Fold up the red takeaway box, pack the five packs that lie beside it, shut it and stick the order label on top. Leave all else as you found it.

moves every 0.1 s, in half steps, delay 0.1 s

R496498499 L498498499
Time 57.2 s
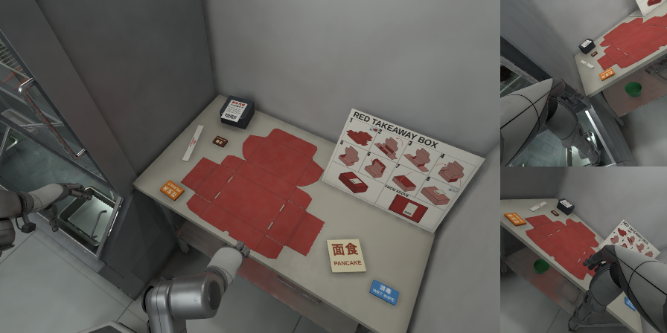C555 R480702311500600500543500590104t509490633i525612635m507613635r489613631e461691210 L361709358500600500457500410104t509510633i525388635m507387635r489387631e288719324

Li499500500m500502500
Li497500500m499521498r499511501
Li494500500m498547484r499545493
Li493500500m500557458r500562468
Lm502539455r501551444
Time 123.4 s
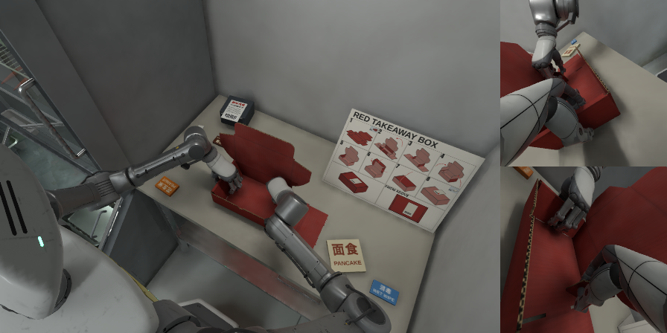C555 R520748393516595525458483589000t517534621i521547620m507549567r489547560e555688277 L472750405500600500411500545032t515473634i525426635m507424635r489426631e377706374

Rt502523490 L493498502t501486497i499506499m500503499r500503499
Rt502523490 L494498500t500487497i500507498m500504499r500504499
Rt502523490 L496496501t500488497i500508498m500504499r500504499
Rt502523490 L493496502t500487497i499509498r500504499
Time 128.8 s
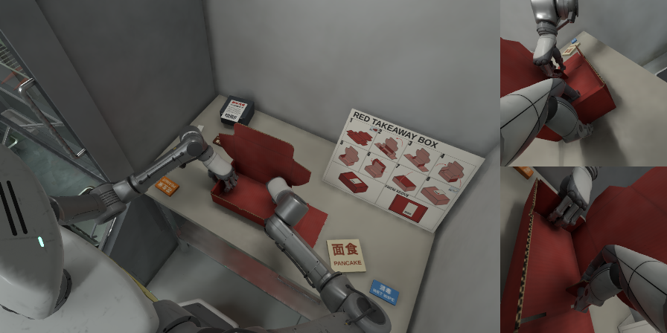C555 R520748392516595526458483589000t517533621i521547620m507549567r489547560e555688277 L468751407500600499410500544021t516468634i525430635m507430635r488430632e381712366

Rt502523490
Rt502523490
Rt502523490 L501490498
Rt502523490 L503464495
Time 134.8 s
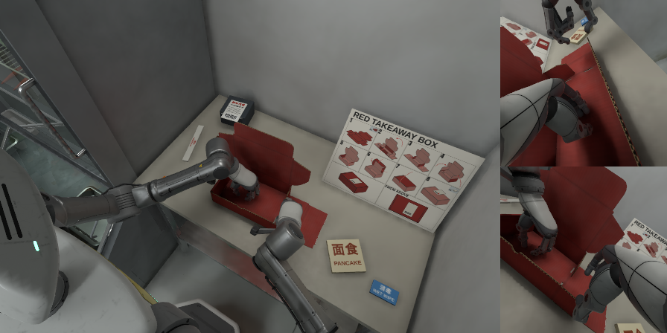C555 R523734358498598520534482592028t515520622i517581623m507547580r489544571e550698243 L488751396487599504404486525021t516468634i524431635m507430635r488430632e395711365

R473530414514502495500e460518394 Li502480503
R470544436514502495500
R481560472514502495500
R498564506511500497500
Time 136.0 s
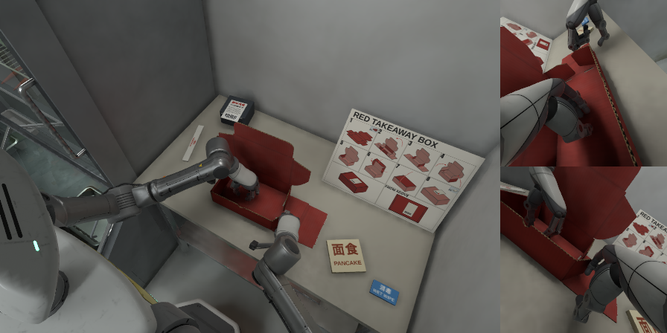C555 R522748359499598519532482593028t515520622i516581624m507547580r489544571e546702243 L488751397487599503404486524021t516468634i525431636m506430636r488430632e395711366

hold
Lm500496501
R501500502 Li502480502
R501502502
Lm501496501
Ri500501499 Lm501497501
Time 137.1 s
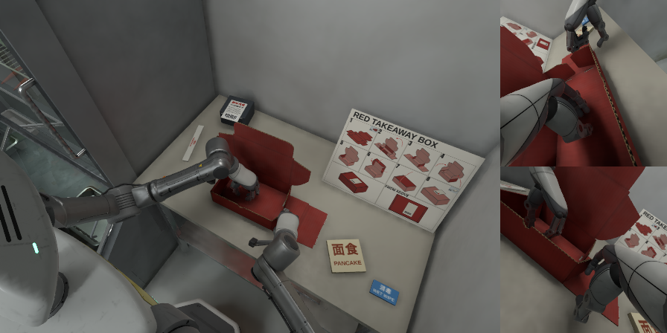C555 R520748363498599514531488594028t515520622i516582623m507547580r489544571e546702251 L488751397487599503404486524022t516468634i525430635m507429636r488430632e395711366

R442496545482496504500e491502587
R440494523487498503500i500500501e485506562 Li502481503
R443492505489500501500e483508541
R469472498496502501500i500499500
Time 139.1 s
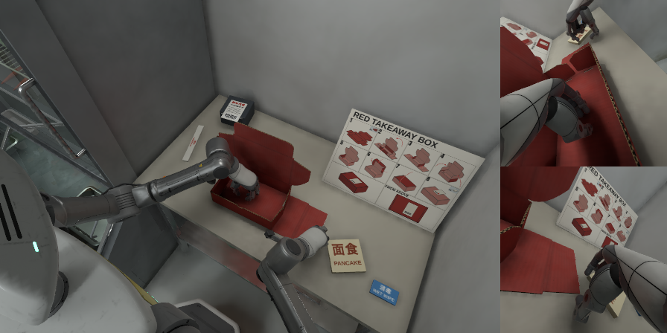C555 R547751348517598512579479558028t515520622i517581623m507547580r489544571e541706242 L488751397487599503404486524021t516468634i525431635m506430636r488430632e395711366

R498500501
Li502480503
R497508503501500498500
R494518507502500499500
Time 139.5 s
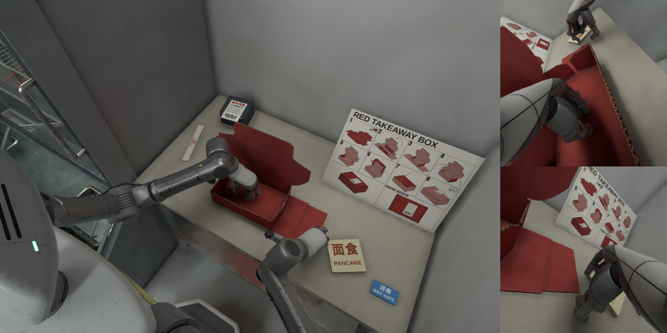C555 R547751349518598512579478557028t515520622i517581623m507547580r489544571e540706242 L488751397487599503404487524021t516468634i525431636m506430636r488430632e395711366

R494520507502500499500 Lm500501499
R499516504
R503510505501500498500
R504504509503500497500
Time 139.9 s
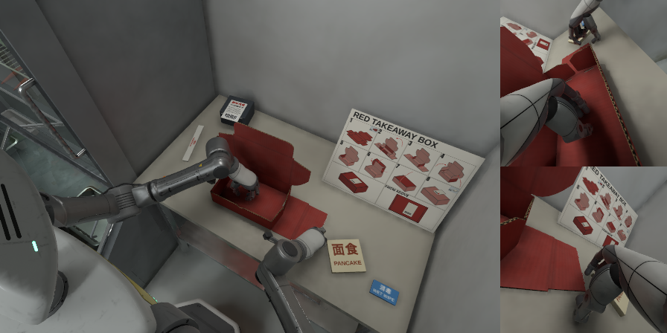C555 R547754349519597513579477557028t515520621i517581623m507547580r489544571e539708243 L488751397487599503404487524021t516468634i525430636m506431635r488430632e395711366

R505504512504500493500 Lm500500501
R504502509506500491500 Li503481502
R503502505509500490500t500501501
R503502505509500488500
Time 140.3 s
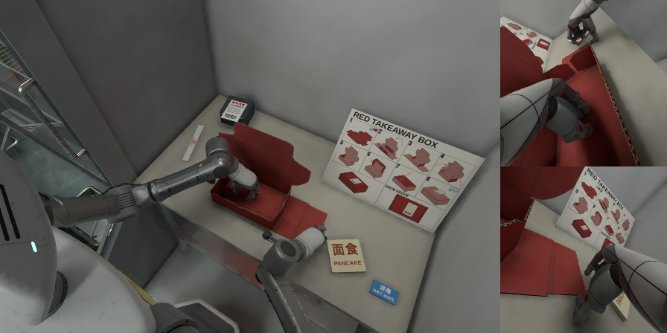C555 R548754351524596518578470556028t515520621i517581623m507547580r489544571e538708243 L488751397487599503404487524021t516468634i525430635m506431636r488430632e395711366

R503502505508502488500t500501502
R503502505507500489500
R503504505504500493500
R503506505e503500505
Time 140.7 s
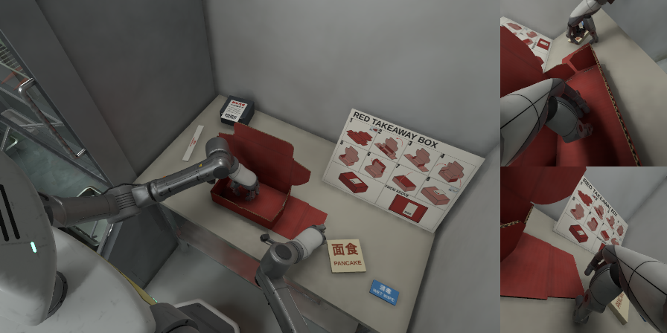C555 R548753352530593521575463554029t514519622i517581623m507547580r489544571e537709243 L488751397487599503404487524021t516468634i525430635m506431636r488430632e395711366

R504502507503502497500e505498505
R504494507503500495500
R502488507506500493500t501504500
R500480506509502490500 Li502481503
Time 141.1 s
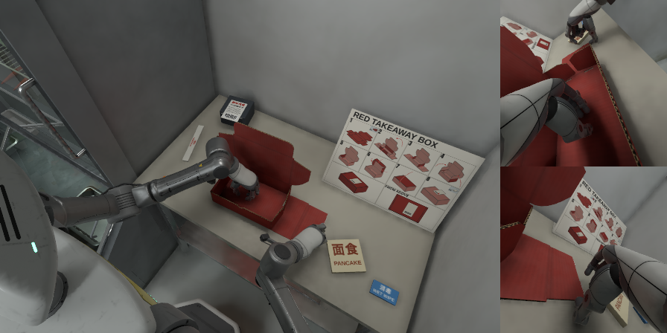C555 R548752353532592523574460554031t514517624i517581623m507547580r489544571e538709243 L488751397487599503404487524021t516468634i525430635m506431635r488430632e395711366

R496472507509502488500t501506499 Lm500499500
R494468507509502488500t501506499
R494466509509502488500t501506499
R491464510509500488500t501506498
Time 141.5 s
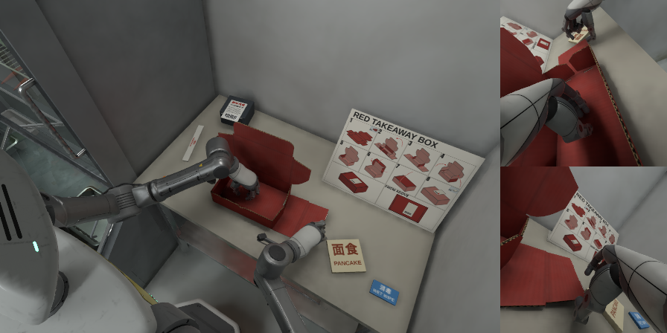C555 R548745354540587528571451550030t514518623i517581623m507547580r489544571e536710243 L488751397487599503404487524022t516468634i524430635m506430635r488430632e395711366

R489464511507500489500t501507498
R484462514504502493500e499502518
R481460516503502497500t501504499e500502525
R477460515t500498500e495506526
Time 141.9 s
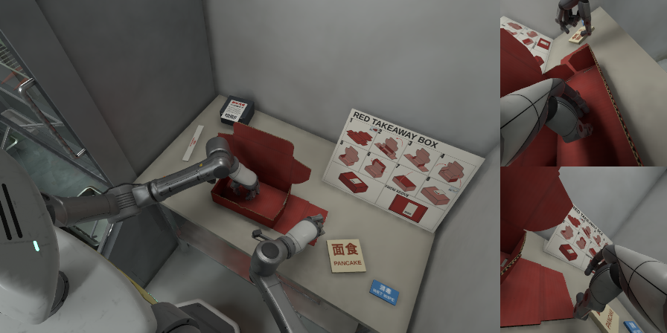C555 R545737356544584531569446548024t515525621i517581623m507547580r489544571e536710246 L488751397487599503404487524022t516468634i525430636m506430635r488430632e395711366

R473462516501502498500t499496501e491508527
R473464517e489508532 Li503482502
R470468519e489508534
R468470518e486508536 Li503483503
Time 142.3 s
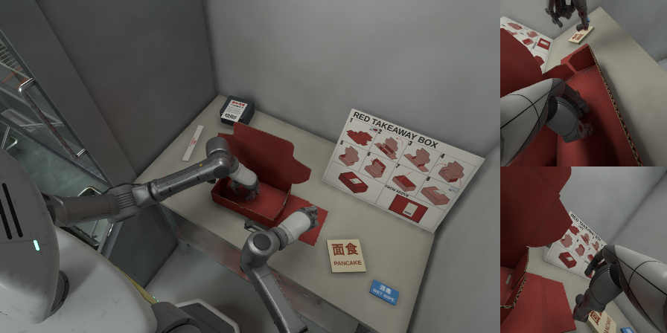C555 R539730360545584531569445547027t515521622i517581623m507547580r489544571e534712252 L488751397487599503404487524022t516468634i525429635m506430635r488430632e395711366

R468472520500502500500e484508537
R468476520 Li503483503
R477486515
R490494506
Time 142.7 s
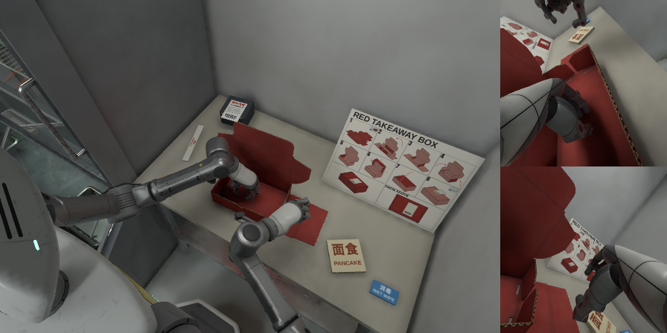C555 R533725364546584531569445547027t515521622i517581623m507547580r489544571e530714259 L488751397487599503404487524022t516468634i525430636m506430635r488430632e395711366

Li503484502
hold
hold
hold
Li504484503
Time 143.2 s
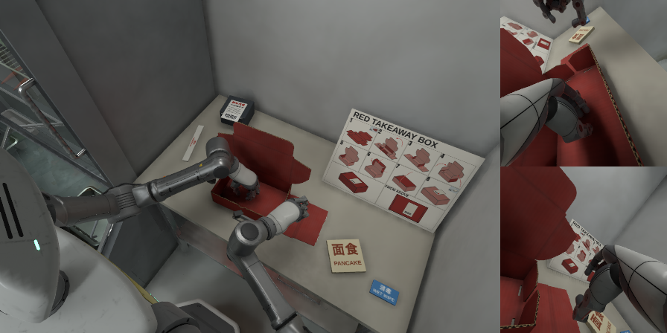C555 R533725364546584531569445547027t515521622i517581623m507547580r489544571e530714259 L488751397487599503404487524022t516468634i525430635m506430635r488430632e395711366

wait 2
R519518482493498511500 L493526496
R538536467484496521500 L493528496i503485503
R546544461483494526500e532482451
R545544463483494526500e535478454
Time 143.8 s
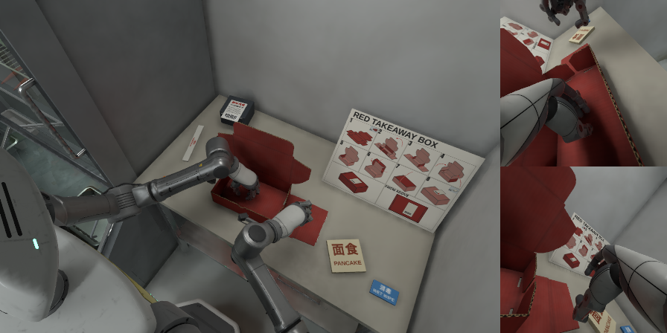C555 R537730359536590525573456552027t515521622i517581623m507547580r489544571e534712252 L489751397487599503404487524021t516468634i525431635m506430635r488430632e396711366

R544550466483496524500e530478458
R541558472484496521500 Li503483503
R532570482488496515500 Li503482503
R523576492494498509500
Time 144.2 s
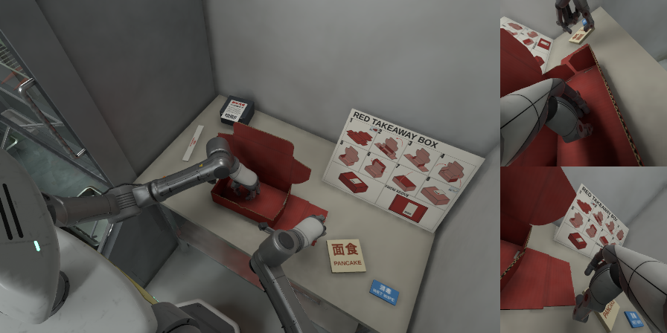C555 R546742352520597515577475559027t515521622i517581623m507547580r489544571e539708244 L489751397487599503404487524021t516468634i525431635m506430635r488430632e396711366

R511558497
R502534501502500499500e494504498
R497520503
R499514504 Li503481503
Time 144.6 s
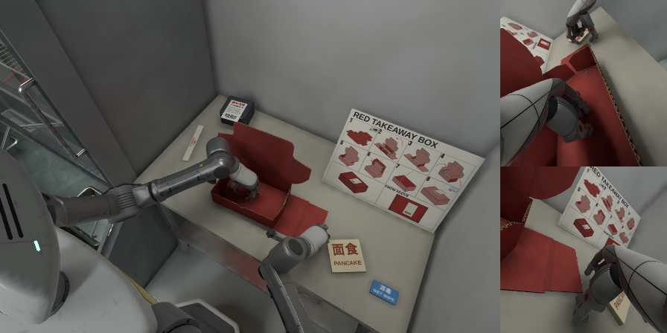C555 R548754351518597514577478559027t515521622i517581623m507547580r489544571e537709242 L489751397487599503404487524021t516468634i525431635m506430635r488430632e396711366

R502506507501500498500
R506504510501500496500
R506502510506502491500
R502502509509502490500t500500501
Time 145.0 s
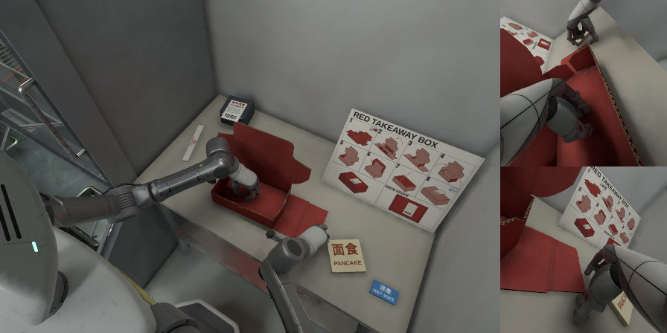C555 R549754352519597515577476559028t515520622i517581623m507547580r489544571e537710243 L489751397487599503404487524021t516468634i525431635m506430635r488430632e396711366

R500502506509500488500
R501502504508500488500
R501502504507500489500 Li504481502
R500502506506500491500
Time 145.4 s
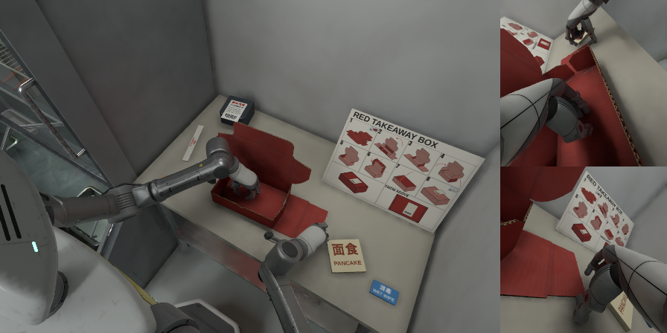C555 R550753354527594520575466557028t515520622i517581623m507547580r489544571e535711243 L489751397487599503404487524021t516468634i525431635m506430635r488430632e396711366

Rt500500501
R502502507503500497500 L490526497
R502496507503500497500
R500490506503502495500t500502501 Li504481503
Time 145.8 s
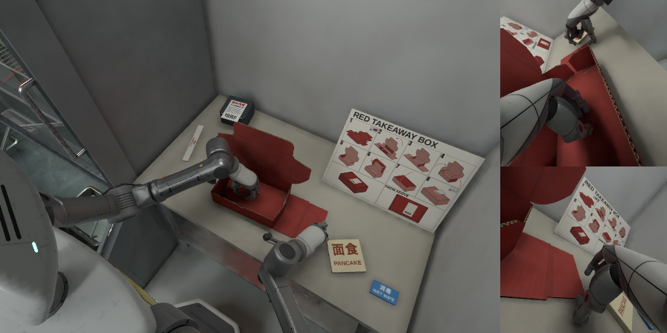C555 R550753354529593523574463557030t514518622i517581623m507547580r489544571e535711243 L488751397487599503404487524021t516468634i525430635m506430635r488430632e396711366

R498484506506502491500t501504500
R498478506509500488500e501498502
R496472507509500488500t501507499
R495468509509502488500t501508499
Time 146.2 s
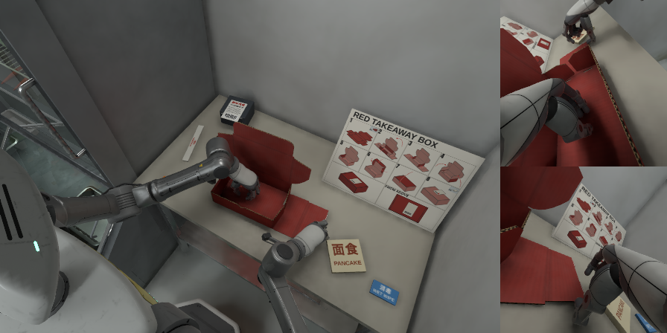C555 R550749355535590527571456555032t514516623i517581623m507547580r489544571e535711242 L488751397487599503404487524021t516468634i525430635m506430635r488430632e395711366

R496478507
Rt501508499 Li503482503
Rt502509499 Li503483503
Li503483504
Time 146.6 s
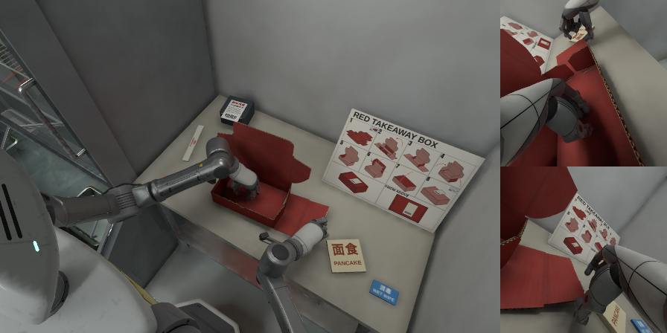C555 R550746355539588529570452553030t514518623i517581623m507547580r489544571e534711242 L489751397487599503404487524021t516468634i525430635m506430635r488430632e395711366

R498494506502500499500t502509498 Li503484504
R495482509505500495500
R491470510506502491500
R486462513506502491500
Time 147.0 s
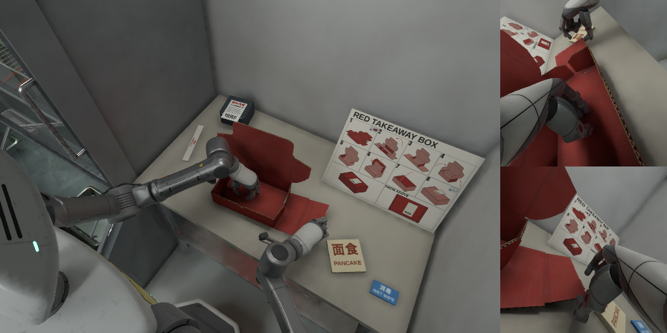C555 R549744356540586531569449552027t515521622i517581623m507547580r489544571e534711243 L489751397487599503404487524021t516468634i524431636m506430635r488430632e396711366

R481460516506502493500e499502518
R479460517 Li504483502
R476460520
R471462521t501505500
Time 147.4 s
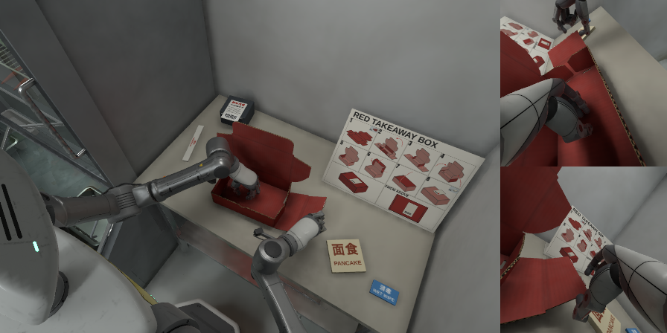C555 R546736358544584532567445550026t515522621i517581623m507547580r489544571e533712246 L489751397487599503404487524021t516468634i524431636m506430635r488430632e396711366

R469462523
R467466524500502500500
R464468526t500503500 Li505483503
R464472526t500503501e485508541
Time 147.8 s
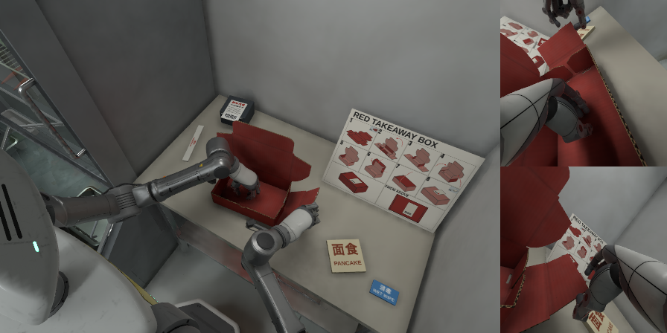C555 R539728362544584532567446550026t515522621i517581623m507547580r489544571e530714253 L489751397487599504404487523021t516468634i524430635m506430635r488430632e396711366

R467478524502502499500e488506538
R479488517t500503501
hold
hold
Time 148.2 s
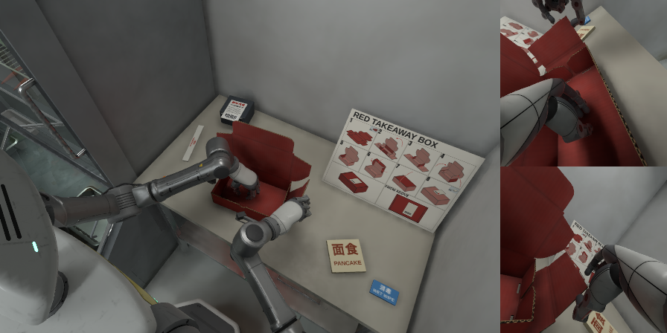C555 R534724364544584532567445550027t515521622i517581623m507547580r489544571e528715257 L489751397487599504404487523021t516468634i525430635m506430635r488430632e396711366

hold
R497506510501494511500
R496512514501484519500
R498514514503482521500t500503501
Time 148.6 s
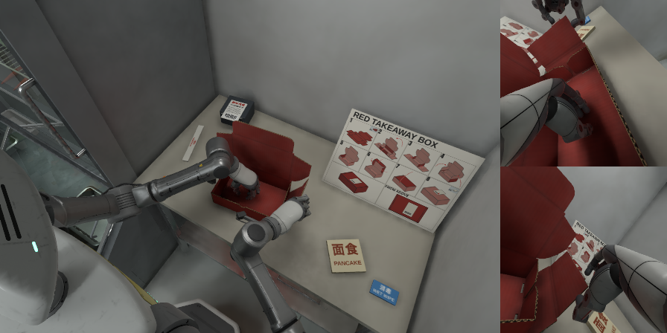C555 R533726365536587534568450554028t515520622i517581623m507547580r489544571e530714255 L489751397487599504404487523021t516468634i525430635m506430635r488430632e396711366

R498514514503482521500
R498516516503480521500
R496514514503480521500t501505500
R495512509503480521500
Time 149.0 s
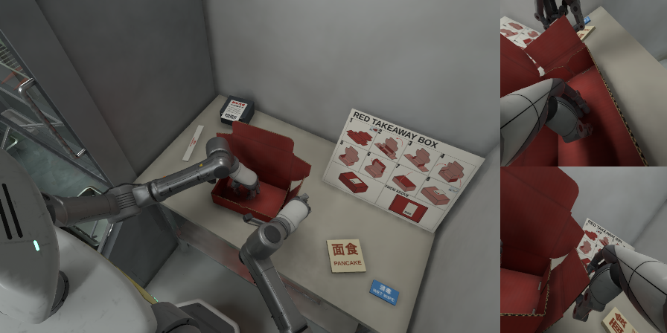C555 R532729368517591539567460563025t515523623i517581623m507547580r489544571e534711251 L489751397487599503404487524021t516468634i525430635m506430635r488430632e395711366

R496510507503482521500t500501499e529480483 Li504483503
R497506503501488513500t500499499
R498502501501496504500
Rt500497500
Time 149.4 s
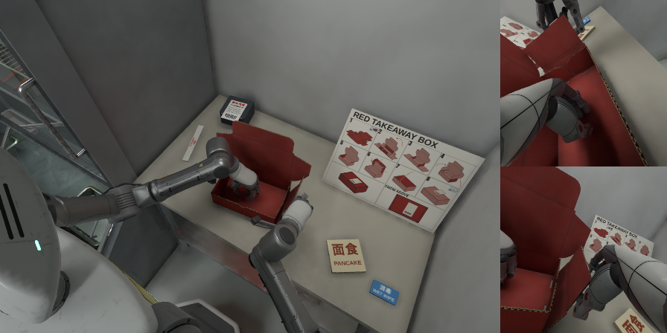C555 R531731369504591541564466569024t515524622i517581623m507547580r489544571e539709248 L489751397487599504404487524021t516468634i525431635m506430635r488430632e395711366

hold
Rt499497501 Li503483503
Rt499496503i500504504m500500504r500500501
Rt497488509i502514510m499501521r500498514
Rt495478511i503524511m498523544r499508540
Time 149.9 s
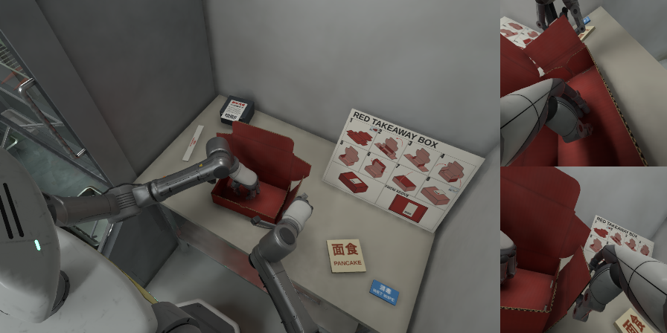C555 R531731369504591541564466569030t514520624i516585627m507547584r489543572e538709248 L489751397487599503404487524021t516468634i525431635m506430635r488430632e395711366

Rt495475507i505521506m499557546r497548556 Li504482503
Rt497481501i506514501m501559528r499567541
Ri503506500m502538508r501555515
Rt499496499i503503499m501515500
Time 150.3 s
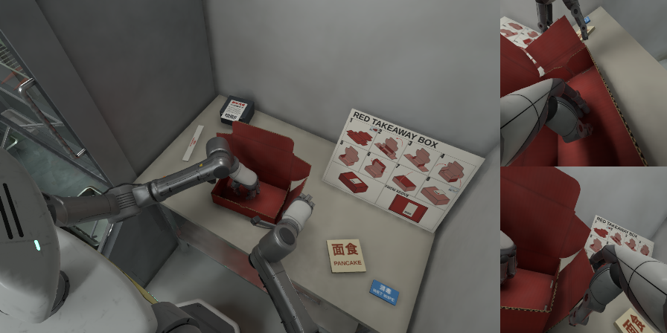C555 R531731369504591541565466568099t509493633i522612635m506604636r487598633e538709248 L489751397487599503404487524021t516468634i525430635m506430635r488430632e395711366

Ri503501500r501509498
Ri504501500
hold
Re466524497
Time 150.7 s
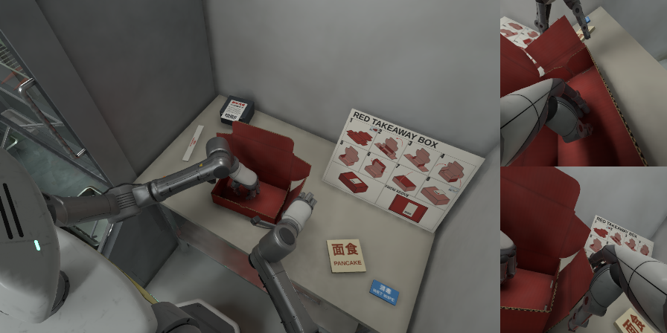C555 R531731369504591541565466568104t509490633i526614634m506612635r489613631e538709248 L489751397487599503404487524021t516468634i525430635m506430635r488430632e395711366

Re427548495
Ri500499500e407554498
Re401550504
Ri499499500e398546510
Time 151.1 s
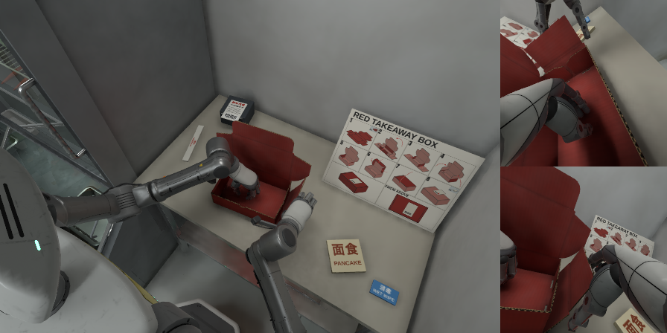C555 R531731369504591541565467569104t509490633i526612635m506612635r489613631e521719247 L489751397487599503404487524021t516468634i525430636m506430635r488430632e395711366

Re394540517
Re392532523
Re407522523
hold
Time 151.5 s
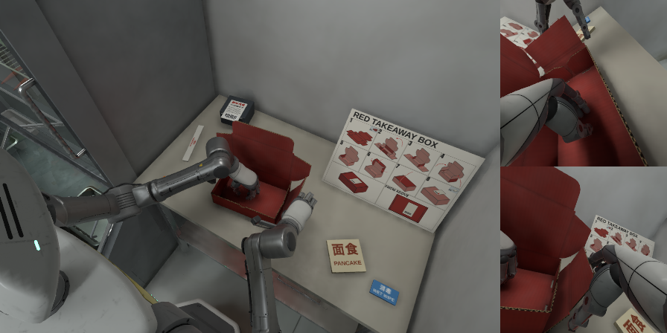C555 R531731369503591541565467569104t509490633i525612635m506612635r489613631e499726251 L489751397487599503404487524021t516468634i525430636m506430635r488430632e395711366

Ri500499500
Ri500498500
Ri500497501
Ri499495502
